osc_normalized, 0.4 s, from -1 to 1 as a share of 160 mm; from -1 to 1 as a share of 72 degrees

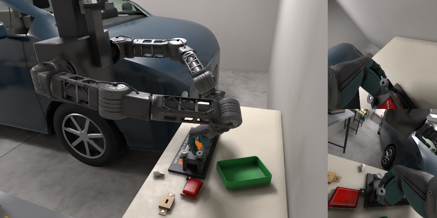R 599 -171 969, 1 1 -100, -90 44 -1, 19, tips 13 29 124, 24 63 125, 6 62 125, -10 43 56. L 599 131 971, -1 0 -100, -21 -98 0, 19, tips 16 -28 124, 24 -62 126, 6 -62 125, -10 -43 55. Base. Camera 770 -866 1517, -36 82 -45, 93 37 -6

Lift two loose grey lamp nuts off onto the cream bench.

[0.001, 0.003, 0.069, 0.000, 0.000, 0.000, 0.92, 0.008, 0.004, -0.001, 0.000, 0.000, 0.000, 0.000, 0.000, 0.000, 0.000, 0.000, 0.000, 0.003, 0.002, 0.063, 0.000, 0.000, 0.000, 0.92, -0.005, 0.021, 0.008, -0.002, -0.011, 0.000, 0.002, -0.010, 0.005, 0.000, 0.000, 0.000, 0.000, 0.000, 0.000]
